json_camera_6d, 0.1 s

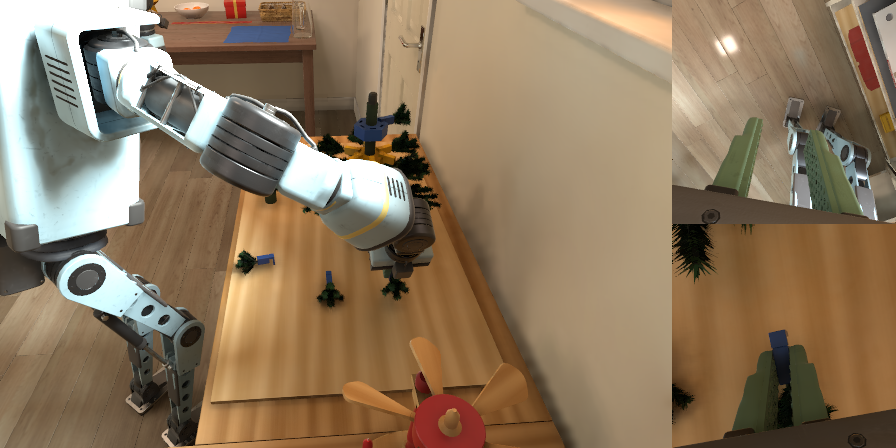R 114 97 914, -4 45 89, 99 -8 9, 11. L -537 -434 1317, 0 80 60, 80 36 -47, 34. Base. Camera 700, 0 -79 -61
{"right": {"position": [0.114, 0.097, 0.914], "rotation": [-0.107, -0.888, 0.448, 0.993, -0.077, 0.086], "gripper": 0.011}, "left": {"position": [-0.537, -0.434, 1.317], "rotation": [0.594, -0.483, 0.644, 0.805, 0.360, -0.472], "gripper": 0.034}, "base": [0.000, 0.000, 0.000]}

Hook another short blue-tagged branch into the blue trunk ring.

{"right": {"position": [0.134, 0.052, 0.879], "rotation": [-0.228, -0.875, 0.428, 0.968, -0.158, 0.193], "gripper": 0.000}, "left": {"position": [-0.537, -0.434, 1.316], "rotation": [0.594, -0.483, 0.643, 0.804, 0.360, -0.473], "gripper": 0.034}, "base": [0.000, 0.000, 0.000]}
